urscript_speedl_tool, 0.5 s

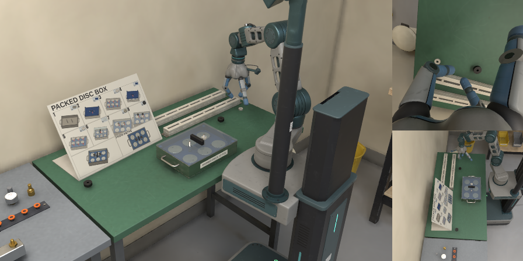R 187 907 1860, -1 100 -1, -96 -1 -28, 24, tips 0 -22 157, 124 0 138, 0 21 158, -124 0 138. Base. Camera 1022, 0 51 86, 100 0 0

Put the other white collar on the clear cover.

speedl(in_tool([-0.099, -0.085, 0.085, 0.01, 0.00, 0.54]), a=5)
rq_move(216)
set_thumb([0.000, 0.000, 0.000])
set_index([0.000, 0.000, 0.000])
set_middle([0.000, 0.000, 0.000])
set_ring([0.000, 0.000, 0.000])
set_base([0.000, 0.000, 0.000])
